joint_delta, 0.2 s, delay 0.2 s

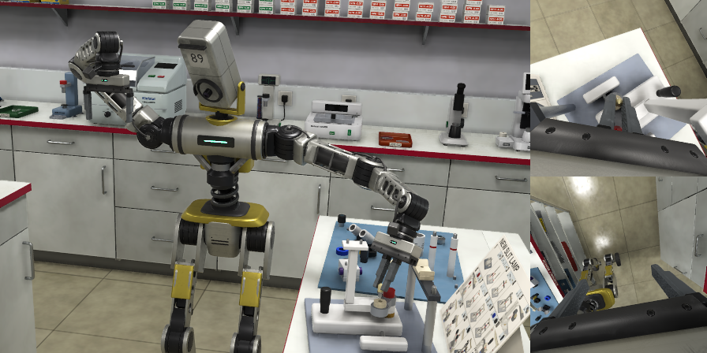R joints -5 132 43 103 -39 106 -140, 301 -269 483, 0 0 -100, 0 -100 0, 110. L joints 71 63 -65 47 -77 74 -58, 545 526 164, 40 -30 -87, -59 -81 1, 12. Torso joints 416. Base. Camera 2011 453 846, -95 -15 -28, -16 99 4

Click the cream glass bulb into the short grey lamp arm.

L495497499495500494494488 B500500500
